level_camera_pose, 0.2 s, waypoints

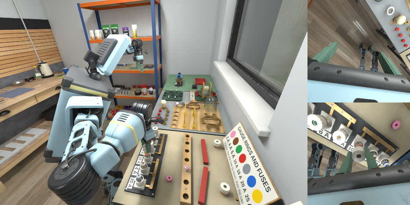R -65 502 489, 0 100 0, 55 0 -83, 33. L -137 304 1190, 0 100 0, 37 0 -93, 110. Base. Camera 1461, -3 47 88, 100 6 0
R484625372500600500555500417033 L466576547500600500537500407110 B500500500

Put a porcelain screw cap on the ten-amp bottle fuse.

R484629372500600500557500417000
